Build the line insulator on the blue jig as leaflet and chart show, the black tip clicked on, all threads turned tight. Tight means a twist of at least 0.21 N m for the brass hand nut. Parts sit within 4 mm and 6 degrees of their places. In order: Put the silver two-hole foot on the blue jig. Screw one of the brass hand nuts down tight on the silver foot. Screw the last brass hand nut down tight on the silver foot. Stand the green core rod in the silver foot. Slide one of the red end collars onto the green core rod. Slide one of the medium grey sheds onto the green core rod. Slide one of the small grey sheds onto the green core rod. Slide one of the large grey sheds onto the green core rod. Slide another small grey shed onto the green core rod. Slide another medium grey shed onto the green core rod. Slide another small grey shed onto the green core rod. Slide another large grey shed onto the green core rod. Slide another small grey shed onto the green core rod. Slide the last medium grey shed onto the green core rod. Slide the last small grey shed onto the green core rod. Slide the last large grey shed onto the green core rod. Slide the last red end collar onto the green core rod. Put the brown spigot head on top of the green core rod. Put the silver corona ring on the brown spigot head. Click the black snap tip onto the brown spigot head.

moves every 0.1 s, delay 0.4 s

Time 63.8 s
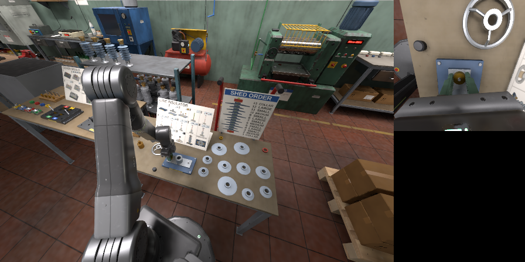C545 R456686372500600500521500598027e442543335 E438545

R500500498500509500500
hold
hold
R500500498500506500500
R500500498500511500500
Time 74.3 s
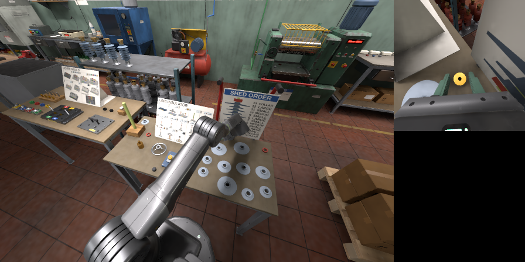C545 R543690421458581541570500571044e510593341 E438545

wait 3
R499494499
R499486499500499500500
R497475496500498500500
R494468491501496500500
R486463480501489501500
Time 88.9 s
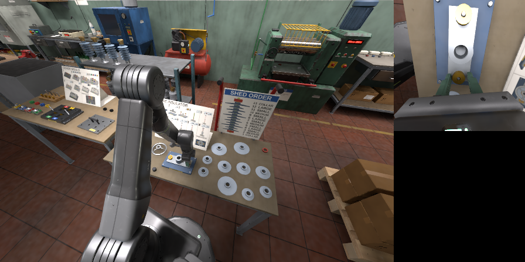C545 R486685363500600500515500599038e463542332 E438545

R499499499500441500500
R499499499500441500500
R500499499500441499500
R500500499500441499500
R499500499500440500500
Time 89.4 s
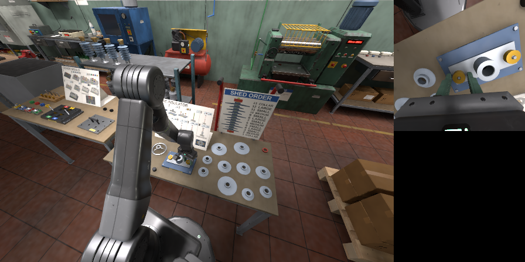C545 R485685363500600500418500557038e463542332 E438545

R500499500500440500500
R500499500500441500500
R500499499500441500500
R499500499500441500500
R499500499500440500500
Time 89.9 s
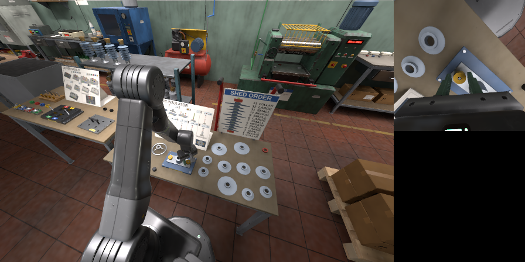C545 R485685363500600500418500443038e463542332 E438545

R499499500500440500500
R500499499500441500500
R500499499501443500500
R500500499501453500500
R500500500500468500477
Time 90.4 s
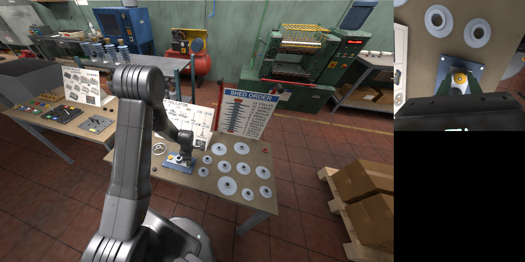C545 R485685363500600500514500401038e463542332 E438545

R499500500500494500500
R499499499500519500500
R500499499500540500500
R499499500500553500500
R499499500500559500500
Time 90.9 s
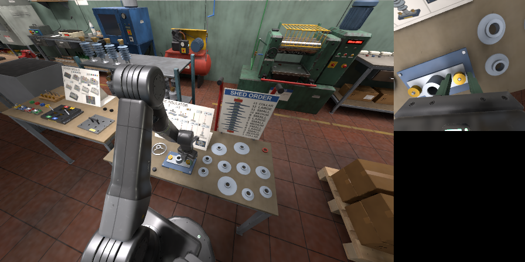C545 R486685363500600500587500451038e463542332 E438545

R499499500500560500500
R499499500500560500500
R499499501500560500500
R499499501500560499500
R499499501500560500500
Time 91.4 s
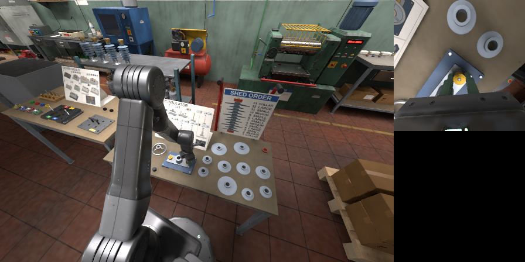C545 R486685363500600500532500405028e463542332 E438545

R499499501501560500500
R500499501501560500500
R500499501500560500500
R500499502500560500500
R500499502501559500500
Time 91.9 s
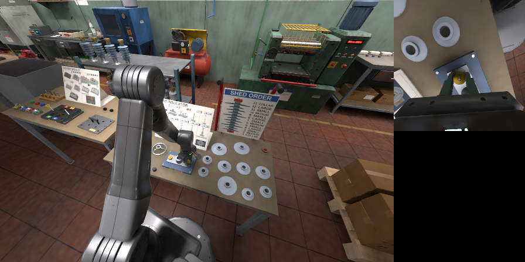C545 R485685362500600500429500429027e463542332 E438545

R500499502501559500500
R500499502501560500500
R500499502501560499500
R500499501500560499500
R500499501500560500500
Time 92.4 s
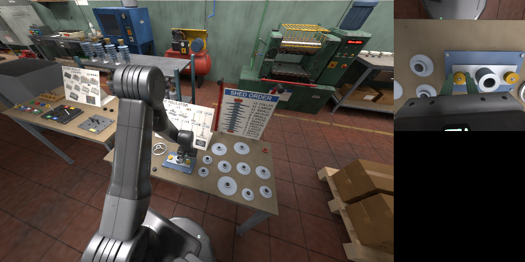C545 R485685362500600500402500521027e463542332 E438545

R501499501501560500500
R501499501500560500500
R501499501500560500500
R501499501500560499500
R500499501500560499500
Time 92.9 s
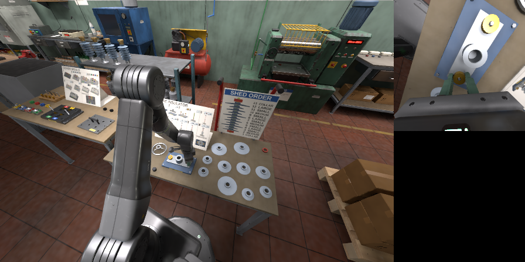C545 R485685363500600500475500597027e463542332 E438545

R500499501500558500500
R500499500501547500500
R500499500501534499500
R500499500500519500500
hold
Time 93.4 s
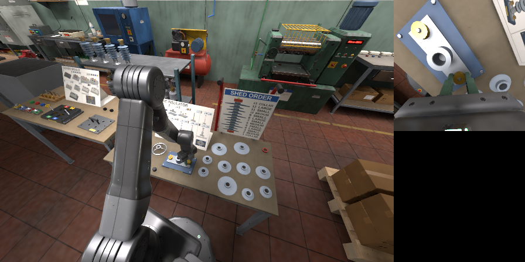C545 R485685363500600500582500557027e463542332 E438545

hold
R500499500500488500511
R500499500500473500500
R500499500501458500500
R500499500501446500500
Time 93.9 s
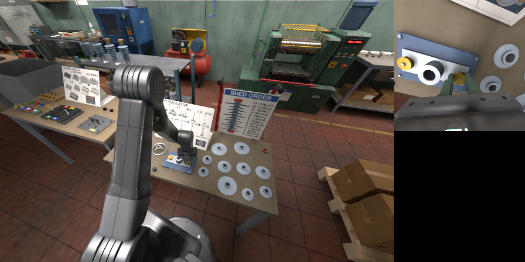C545 R485685363500600500600500507027e463542332 E438545

R500499500500441499500
R500499500500440499500
R499499499500441500500
R500499499500441500500
R500500499500441500500
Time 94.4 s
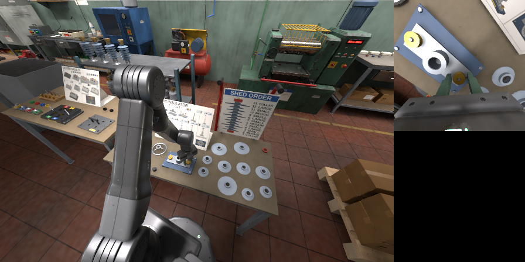C545 R485685363500600500586500551037e463542332 E438545

R500500499500440500500
R499499499500440500500
R499499500500441500500
R500500500500441499500
R500500499500440499500
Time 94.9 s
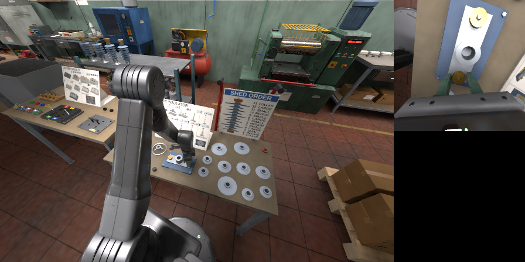C545 R486685363500600500482500598038e463542332 E438545

R499499499500440500500
R499499499500441500500
R500500499500441500500
R500500499500441499500
R500499500500441499500
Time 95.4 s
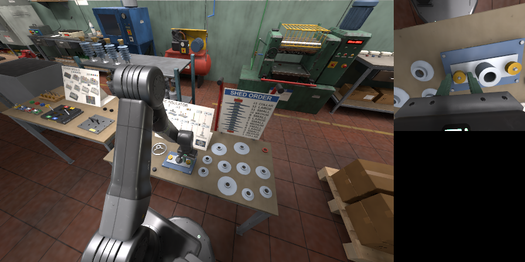C545 R486685363500600500408500538038e463542332 E438545

R499499500500440500500
R499499500500440500500
R500500499500441500500
R500499499500441500500
R500499499500441500500
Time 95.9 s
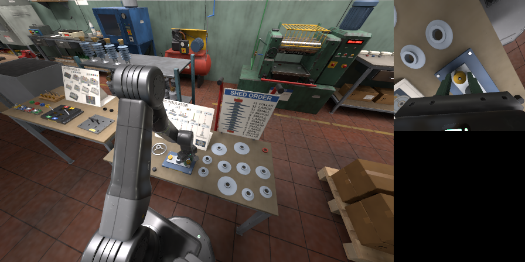C545 R485685363500600500432500427038e463542332 E438545

R499499499500441499500
R499500499500442499500
R500500499500453500500
R500500500500468500477
R500499500500494500500
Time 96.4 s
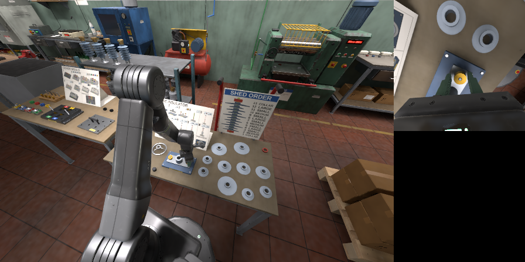C545 R486685363500600500535500407038e463542332 E438545

R499499499500519500500
R499499500501540500500
R499499500501554500500
R499499500501559500500
R499499500500560500500
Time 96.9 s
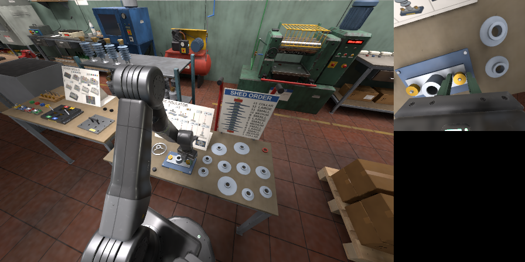C545 R486685363500600500586499449028e463542332 E438545

R499499500501561500500
R499499501501561500500
R498499501501560500500
R499499501501560500500
R499499502501560500500
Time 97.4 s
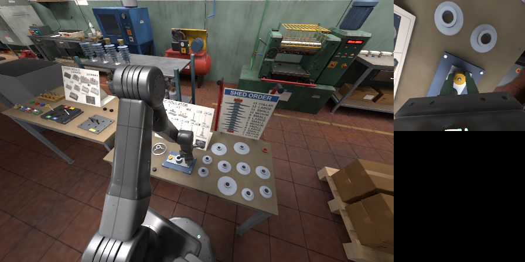C545 R486685363500600500511500401027e463542332 E438545

R499499502501561500500
R499499502501561500500
R499499502501560500500
R500499503501560500500
R500499503501560500500
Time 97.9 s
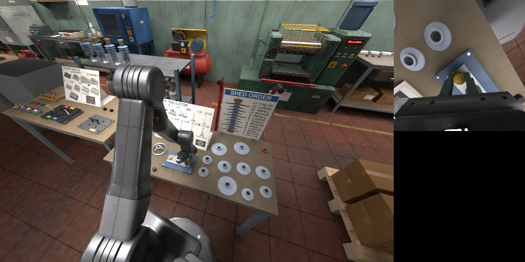C545 R486685362500600499416500446027e463542332 E438545

R500499503501560499500
R501499502501561499500
R501499502501561499500
R501499502501560499500
R501499502500560499500
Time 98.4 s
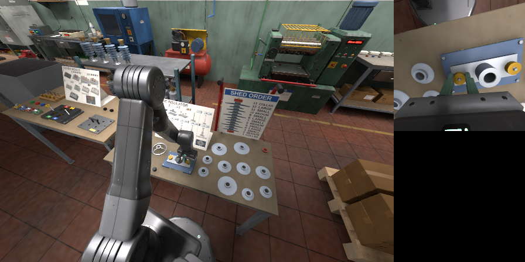C545 R485685362500600500414500551027e463542332 E438545

R501499501500560499500
R501499501500560499500
R501499501500561499500
R501499500500561499500
R501499500500558499500
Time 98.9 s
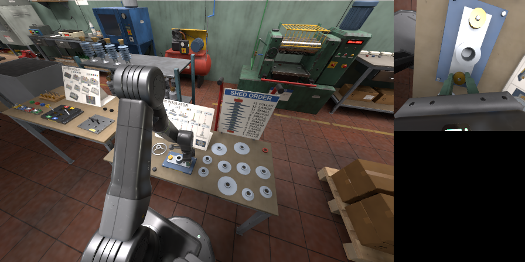C545 R485685363500600500496500600027e463542332 E438545

R501499500500548500500
R501499500500535500500
R501499499500519499500
hold
R500499499
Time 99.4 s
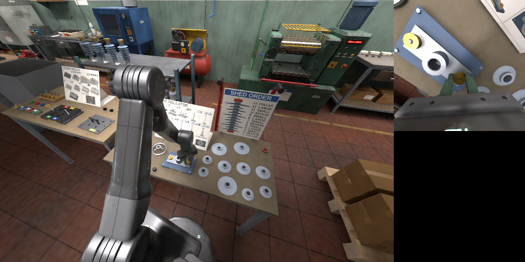C545 R485685363500600500592500539027e463542332 E438545

hold
R500499499500498500511
R500499499500488500500
R500499499500475499500
R500499499500459499500
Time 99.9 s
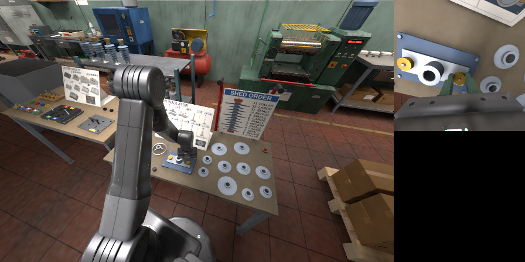C545 R485685363500600500600500507027e463542332 E438545

R500499500500447500500
R500500500500442500500
R500500499500441500500
R499499499500440500500
R499499499500440500500
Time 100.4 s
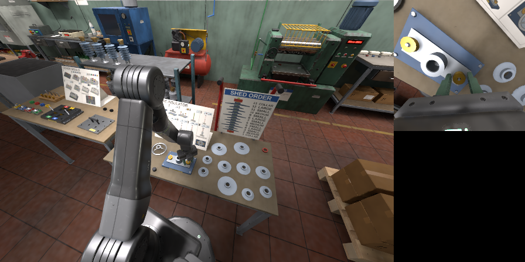C545 R485685363500600500586500551038e463542332 E438545

R500500499500441500500
R500500500500441500500
R500499500500441500500
R499499499500440500500
R499499499500440500500
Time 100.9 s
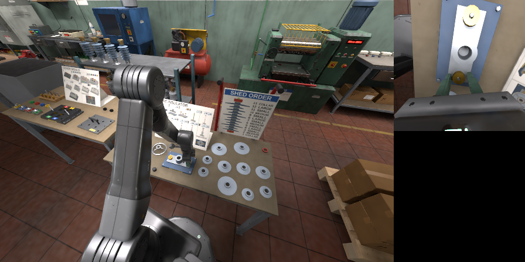C545 R485685363500600500504500600038e463542332 E438545

R500500499500441500500
R500500500500441500500
R500499499500441499500
R499499499500440499500
R499499499500440500500
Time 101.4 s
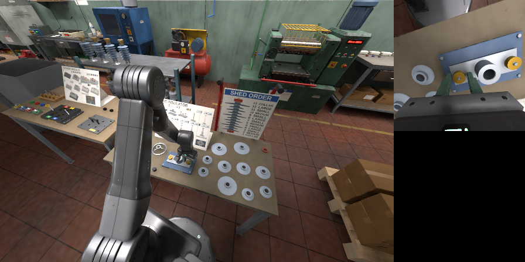C545 R485685363500600500407500538038e463542332 E438545

R500500500500441500500
R500500500500441500500
R499499499500441500500
R499499499500441500500
R500499499500440500500
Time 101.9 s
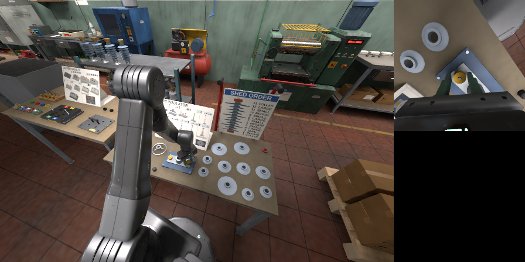C545 R485685363500600500425500434038e463542332 E438545

R500500499500440500500
R500500499500441500500
R499500499500443500500
R499499500501453500500
R500499500501468500477
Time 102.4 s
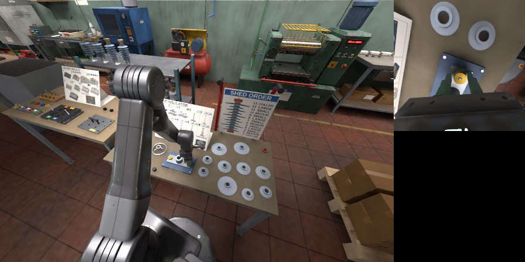C545 R485685363500600500525500403038e463542332 E438545

R500499499500494500500
R500500499500519500500
R499500499500540500500
R500499499500553500500
R499499500500558500500
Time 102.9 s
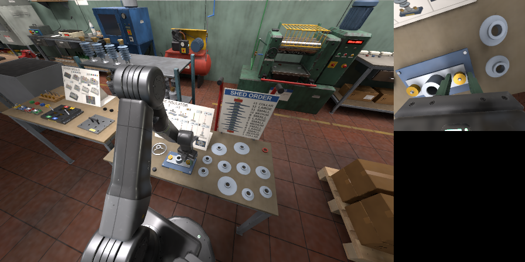C545 R485685363500600500587500452038e463542332 E438545

R499499500500559500500
R499499501500560500500
R500499501501560500500
R500499501501559500500
R500499501500559500500
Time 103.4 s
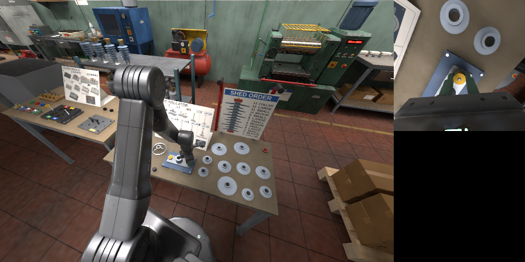C545 R485685363500600500532500405028e463542332 E438545

R500499501500560500500
R500499501500560500500
R500499501500559500500
R500499501500559500500
R500499501500559500500
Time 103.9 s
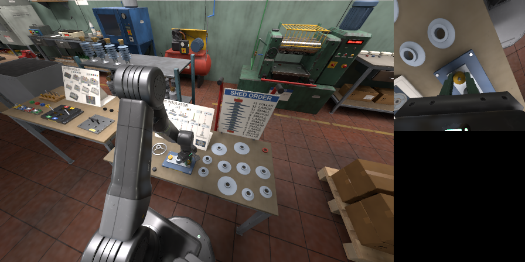C545 R485685363500600500429500429027e463542332 E438545

R500499501500559500500
R500499501500560500500
R500499501500560500500
R500499501500559500500
R500499501500559500500
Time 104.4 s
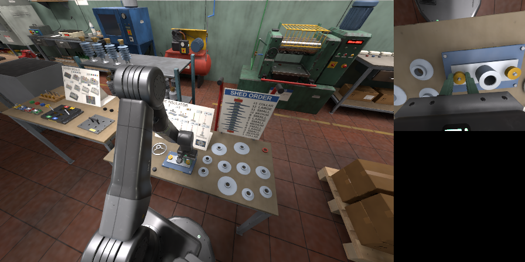C545 R485685362500600500409500542027e463542332 E438545

R500499501500560500500
R500499501500560500500
R500499501500559500500
R500499501500559500500
R500499501500559500500
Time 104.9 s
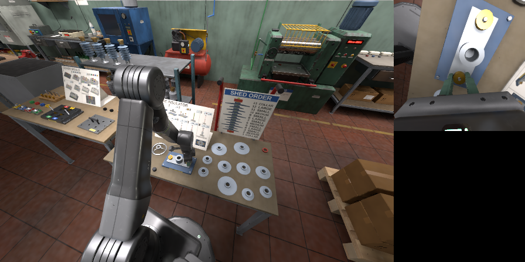C545 R485686363500600500497500600027e463542332 E438545

R500499501500557500500
R500499501500547500500
R500499501500534500500
R500499500500519500500
hold
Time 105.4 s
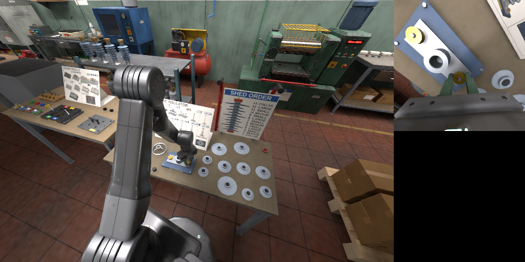C545 R485686363500600500588500548027e463542333 E438545

hold
hold
R500499501500488500511
R500499501500473500500
R500499501500458500500
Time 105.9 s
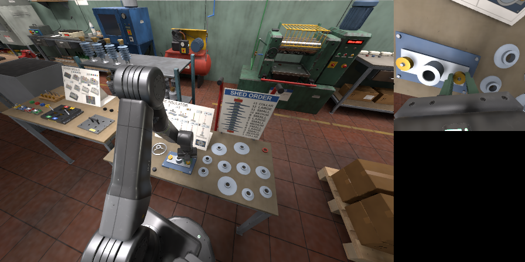C545 R485686363500600500600500507027e463542333 E438545

R500499501500447500500
R500499500500441500500
R500499498500441500500
R500499498500441500500
R499500499500441500500
